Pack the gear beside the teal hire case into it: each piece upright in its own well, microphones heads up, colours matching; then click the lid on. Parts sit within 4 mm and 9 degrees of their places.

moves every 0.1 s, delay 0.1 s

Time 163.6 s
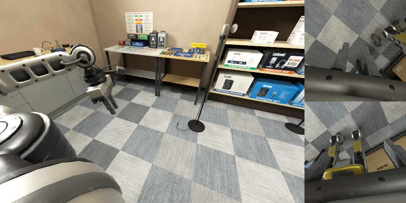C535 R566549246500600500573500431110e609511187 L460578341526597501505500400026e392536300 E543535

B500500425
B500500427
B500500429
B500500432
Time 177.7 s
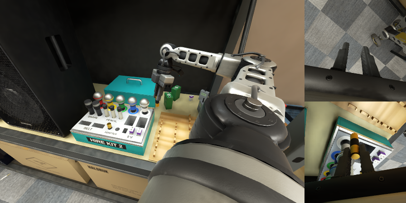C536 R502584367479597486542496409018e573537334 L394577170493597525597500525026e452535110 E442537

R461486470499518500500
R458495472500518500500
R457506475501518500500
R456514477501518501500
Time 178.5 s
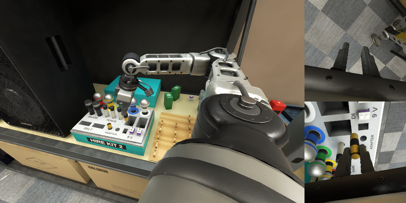C536 R463592344476597502487499401018e549536348 L394578169493597525597500525026e452536109 E442537

R477517491501510502500e476503508
R487511494501505501500e485502504
R494505497e493500503
hold
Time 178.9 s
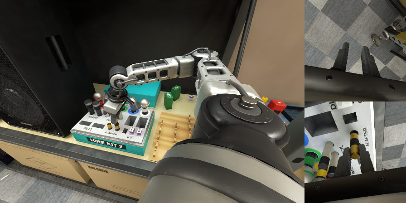C536 R456596341474597506478500403018e542536350 L394578170493597525597500525026e452536110 E442537

hold
hold
R501501501
R501504501
R501508500
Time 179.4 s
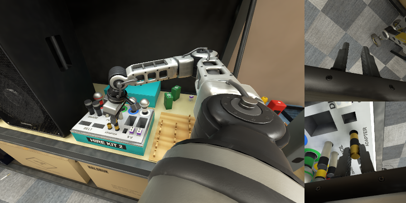C536 R456597342474596506478500403018e541536350 L394578170493597525597500525026e452537110 E442537

R501511500
R501518500
R501523500
R500519500
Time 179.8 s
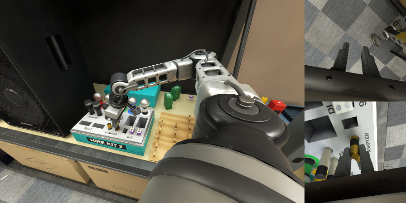C536 R457603342474596506478500403018e541537350 L394578170494597525597500525026e452537110 E442537

R500511500
hold
hold
R500500500500500499500
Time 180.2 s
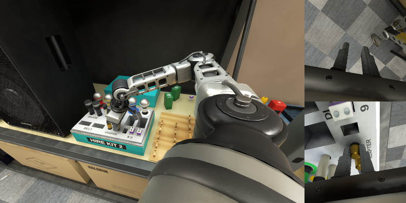C536 R457608342474596506477500403018e540539350 L394578170494597525597500525026e452537110 E442537

hold
hold
R501500500500500500510
R501500500500500500508
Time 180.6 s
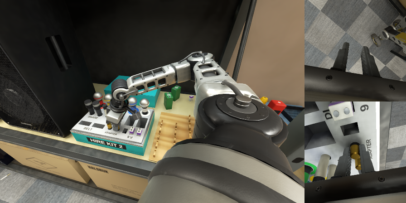C536 R457608341475597506477500403018e540539350 L394578170494597525597500525026e452536110 E442537

hold
hold
R500499500
R500494500
R501487500
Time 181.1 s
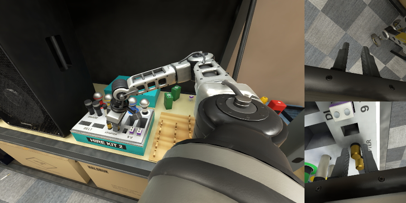C536 R457608341475597506477500403026e540539350 L394578170494597525597500525026e452537110 E442537

R503477499
R506468499501501500513
R508466506503505500500
R511470513505510500500
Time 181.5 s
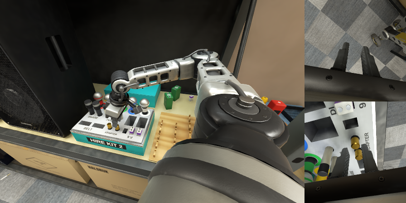C536 R459596342475596508476501403039e544536349 L394578170494597525597500525026e452537110 E442537

R514476519506514501500
R516480523508516501500
R517483525508517501500
R518484526508517501500
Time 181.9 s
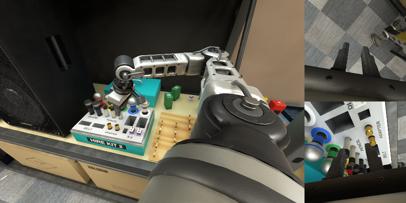C536 R464586349476595521458509410039e549535348 L394578170494597525597500525026e452536110 E442537

R519486527508517501500
R520487527508517501500
R522488527508518502500
R522489528509517502500
